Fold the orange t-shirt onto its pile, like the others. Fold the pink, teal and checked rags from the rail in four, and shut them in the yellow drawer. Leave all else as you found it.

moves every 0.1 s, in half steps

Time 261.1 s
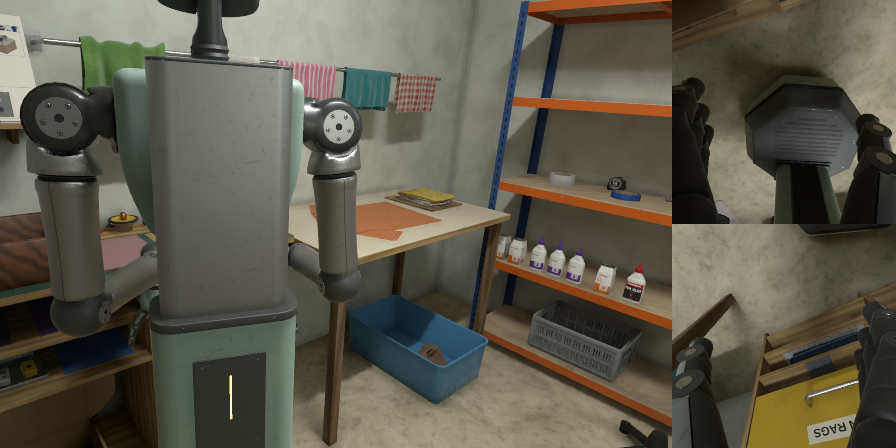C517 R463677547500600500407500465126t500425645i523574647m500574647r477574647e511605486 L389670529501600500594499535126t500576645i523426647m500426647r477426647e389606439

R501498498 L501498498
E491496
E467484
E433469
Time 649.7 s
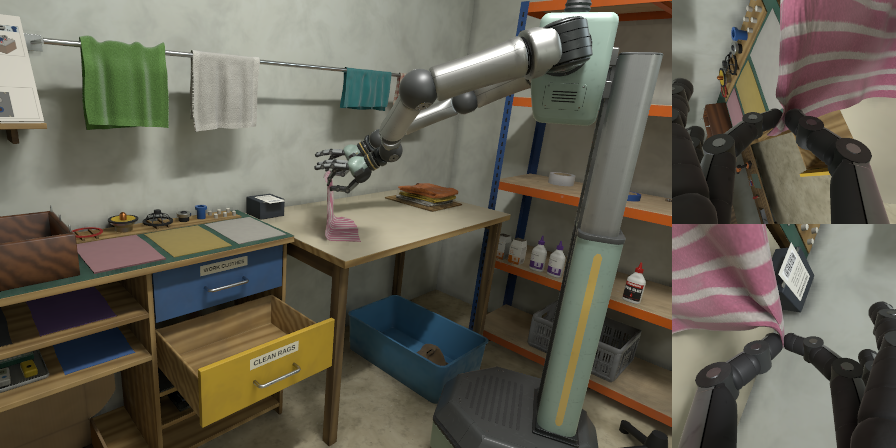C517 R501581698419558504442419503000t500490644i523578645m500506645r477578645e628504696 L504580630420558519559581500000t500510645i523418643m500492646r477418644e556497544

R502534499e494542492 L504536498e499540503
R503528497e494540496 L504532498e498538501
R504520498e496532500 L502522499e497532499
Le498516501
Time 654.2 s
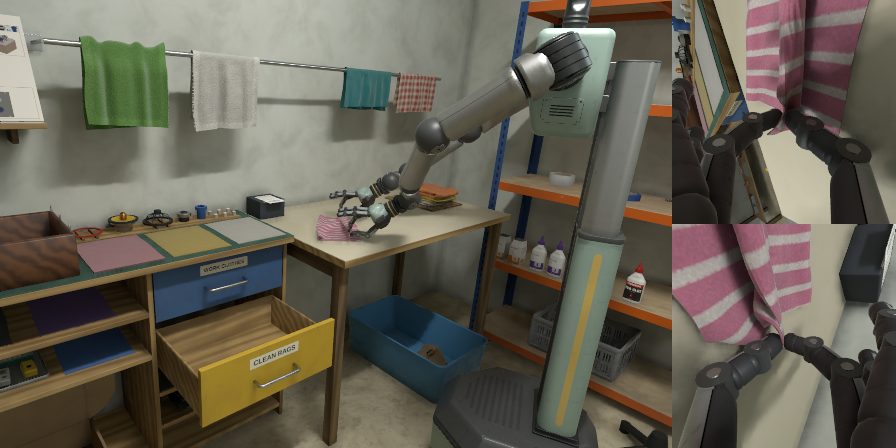C517 R517622705419558503442419502000t500490644i523578645m500506645r477578645e631530683 L525621637419557510558582500000t500510645i523418643m500492646r477418644e572527564

R516498497502500504500 L513502499
R521500497503500505500 L517504499500500504500
R521502497501500506500 L517504499499498507500
R519502498501500506500 L517504499499498507500
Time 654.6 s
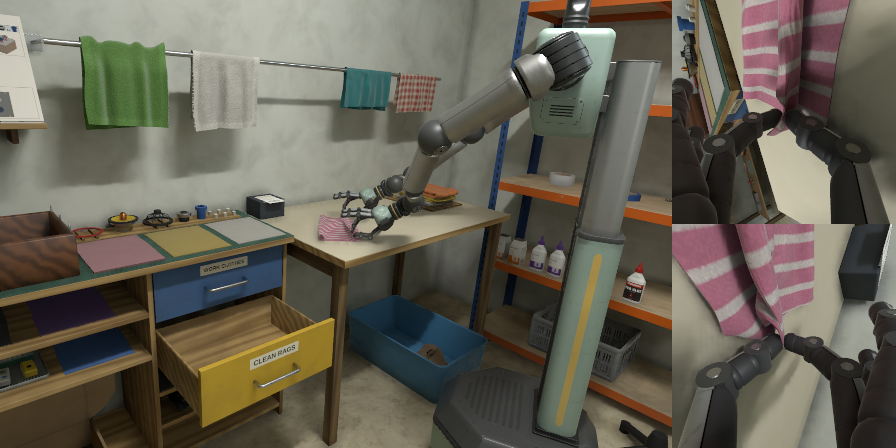C517 R520623705417555503445417501000t500490644i523578645m500506645r477578645e635531687 L527622637417555509555583500000t500510645i523418643m500492646r477418644e574528566

R519500498501500506500 L513504499501500506500
R518502496501500506500 L510504498501500506500
R514500498501500506500 L510502498501500506500
R510500498501500506500 L508500498500500504500
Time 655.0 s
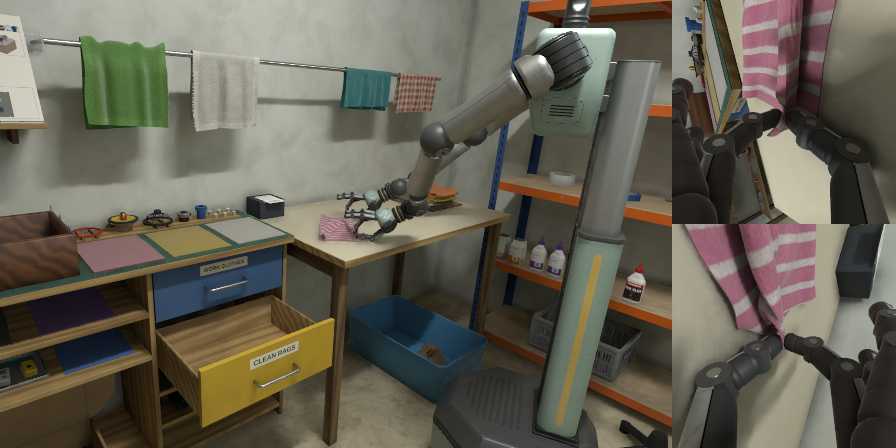C517 R524624705414551503449414501000t500490644i523578645m500506645r477578645e638533688 L530623637414550509551586500000t500510645i523418643m500492646r477418644e576529568

R508500498500500504500 L505500497500500504500
L504500498
hold
Lt500495498m500509497r500501500
Lt500493497i500502501m500511496
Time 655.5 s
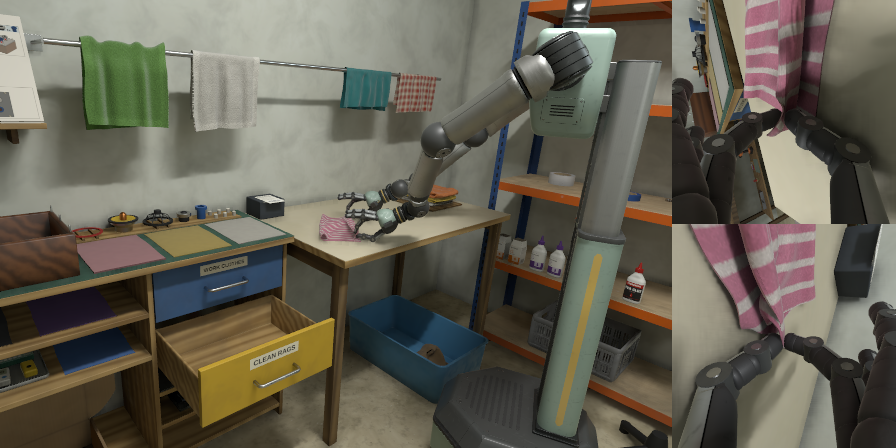C517 R524624705413550503450413501000t500490644i523578645m500506645r477578645e639534687 L530623637414549509550587500000t500509644i523418643m500492646r477419644e577530568

R505496497 L503500497t500492496m500513494r500502501
R510490498500500496500 L510494498500500496500t500490495i500503501m500515493r500502501
R519482498498500492500 L520488500500500491500t500489495m500516492
R527478501499500487500 L529482500500500487500t500491496i500502501m500514494r500502501
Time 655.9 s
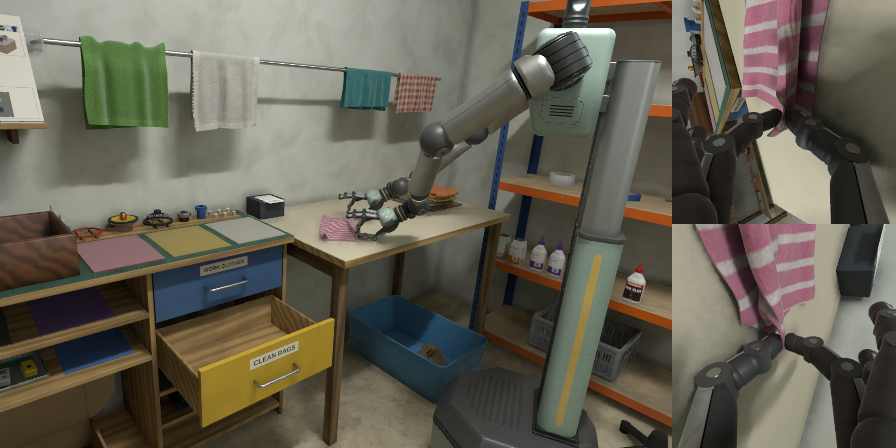C517 R526623705415553503447415502000t500490644i523578645m500506645r477578645e641531693 L532622637415553509553585500000t500509645i523421644m500492646r477421644e576529566

R536482501500500487500 L535482499502500486500t500494498m500509497r500502501
R538486500500500491500 L538488500502502490500t500495498i500499500m500507497r500500499
R539492500499500494500e520480530 L538496500502502495500i500498499r500498499
R540496501e519484527 L540498501503502497500i500497499m500507497
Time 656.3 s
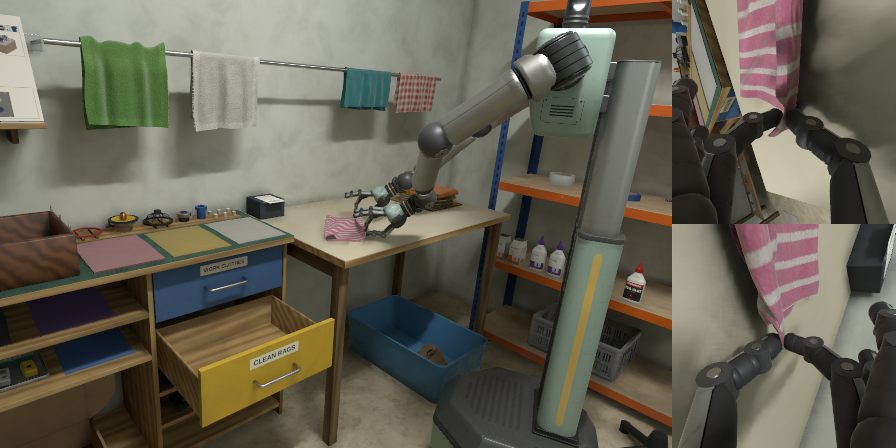C517 R533621705419559504441419502000t500490644i523578645m500506645r477578645e647525703 L539620638420559511559581500000t500510645i523421645m500492646r477422645e574530562

R541498503498498496500e523488522 L543498502503502497500r500497499
R543498502500498496500m500485493e525492521 L543500502503504497500i500498499
R543496502e525490521 L542498501
R542498501501500497500 L542498501501502497500
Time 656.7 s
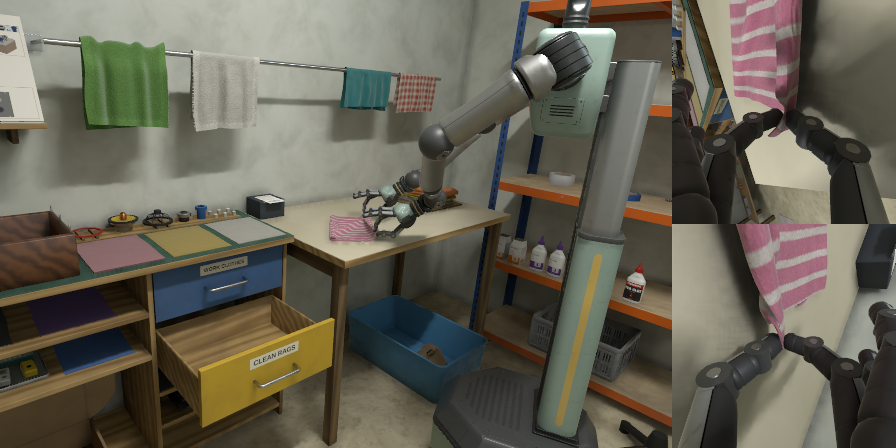C517 R543621706421561503439421502000t500490644i523578645m500506645r477578645e654522709 L549620639421560514561579500000t500510645i523419644m500492646r477419644e575531561

R540496501 L542498501503502497500
R543498502500500496500 L542500501503502497500
R543500502 L542502501503504497500e507504506
R540498501498500496500 L543500502503504497500e508502507
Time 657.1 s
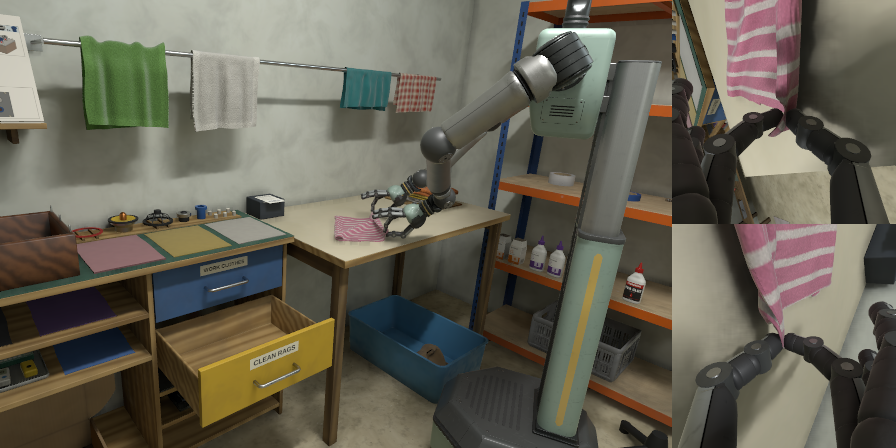C517 R552621707422563503437422502000t500490644i523578645m500506645r477578645e660520713 L558621639424562516563577500000t500510645i523418643m500492646r477419643e576532561

R545500501 L543498502503502497500r500499499e509506505
R542500501501500497500 L545500501502502495500e508508503
R542500501500498496500 L542500501
R540500501500500496500 L539502500501502497500
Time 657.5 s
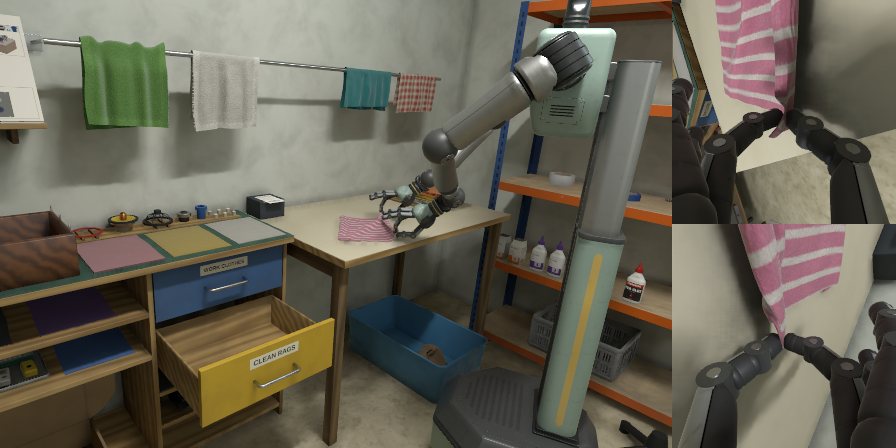C517 R562622708424565503435424503000t500490644i523578645m500506645r477578645e666517716 L568621640426564518565576500000t500510645i523418643m500492646r477418643e578534562

R538504500500500496500 L538504500502502495500
R534508498499500494500 L533508500501502493500
R530510497499500494500 L530510499501500493500
R523510498500500496500 L526512499
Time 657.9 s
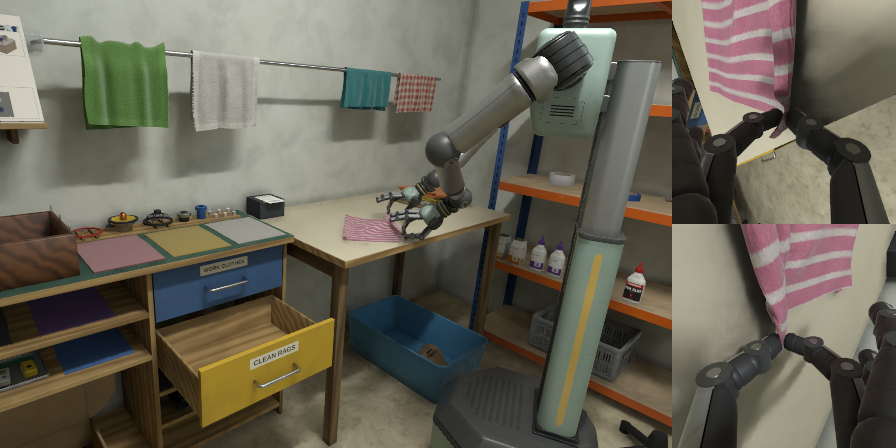C517 R569624708427568503432427503000t500490644i523578645m500506645r477578645e670516718 L575623641429567520569573500000t500510645i523418643m500492646r477418643e580536562

R519508498501500497500 L518508501501500497500
R511504499501500497500 L509504500
R504500498 L504500498
hold
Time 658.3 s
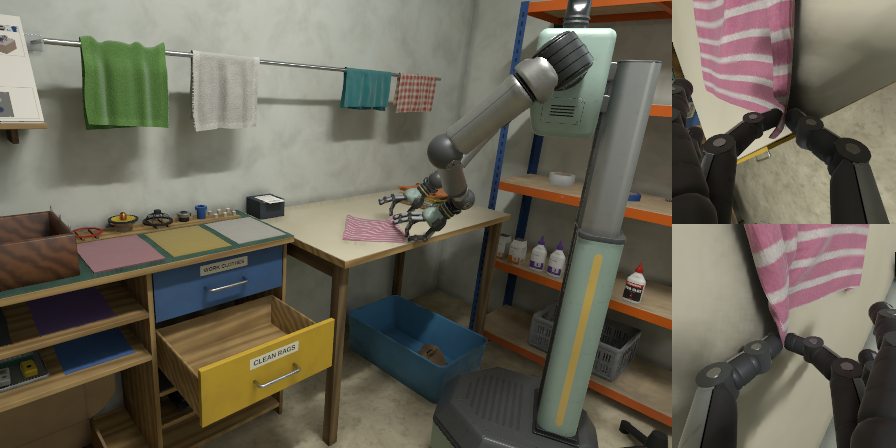C517 R571625708428570503430428503000t500490644i523578645m500506645r477578645e671516718 L578624641430568520570572501000t500510645i523418643m500492646r477418643e581537563

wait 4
R499500498
hold
hold
hold
R499496498t500509496i500502499m500486493r500502499 L499498498t500495498i500498499r500499500
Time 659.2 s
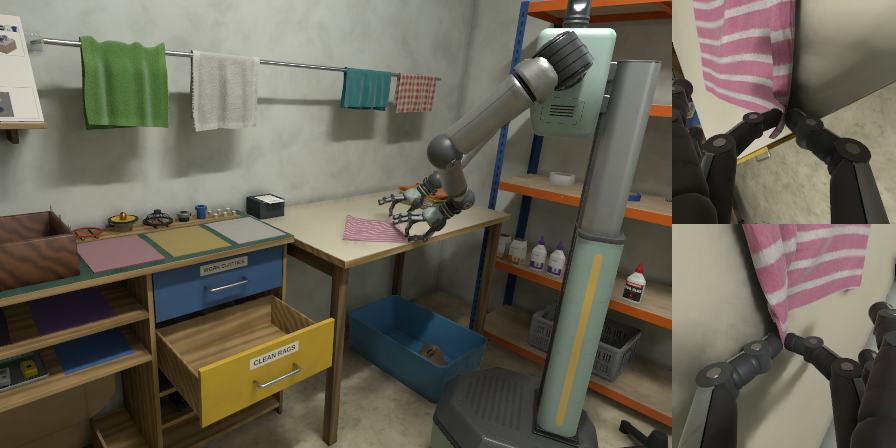C517 R571625708428570503430428503000t500490644i523578645m500506645r477578645e671517718 L578624641430568520570572500000t500510645i523418643m500492646r477418643e581537563

R499494498t500505498i500511494m500493497r500511494 L499496498t500498499i500491495m500503499r500492496
R499494498t500497500i500514492m500504500r500517490 L498494496t500504500i500484490m500496500r500487492
R499494498t500497501i500517489m500505501r500519488 L499494498t500502500i500485490m500497501r500487491
R499494498t500493501i500515489m500508501r500516489 L499494498t500506500i500488491m500494501r500487490
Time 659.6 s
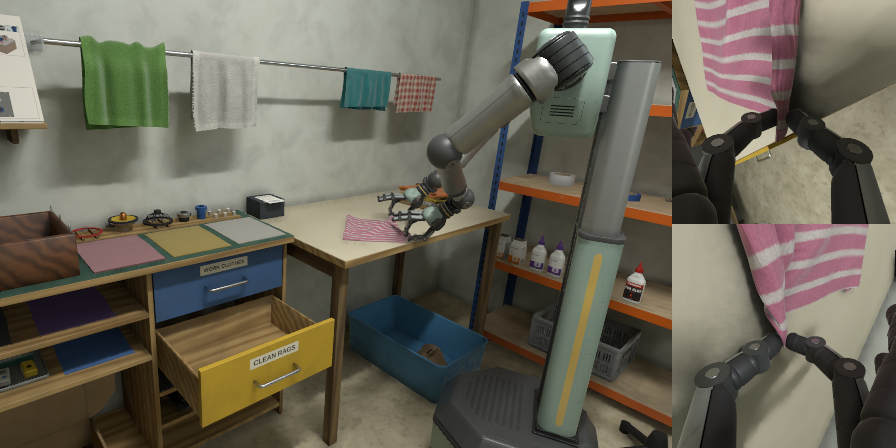C517 R571625708428570503430428503001t500489644i523588640m500508645r477590638e671516718 L577623641430568520570572500002t500511645i523407637m500491646r477409638e581537562

R501494497t500496501i500512491m500504501 L502494499t500503500i500493494m500498500
R504494498t500495500i500507495m500505500 L504494498t500505500m500495500
R504494498t500494500m500506500 Lt500507500m500493500
R502494499 Li500497497r500499499
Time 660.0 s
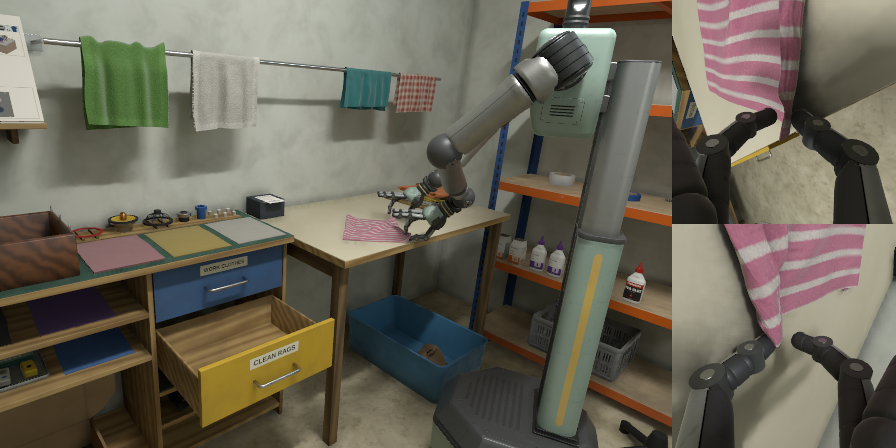C517 R571624708428570503430428503014t500483645i523603629m500515646r477603629e671516718 L577623641430568520570572500014t500517645i523400631m500485646r477398630e581537562

L501498497m500496500
hold
hold
R513496499 L513496499
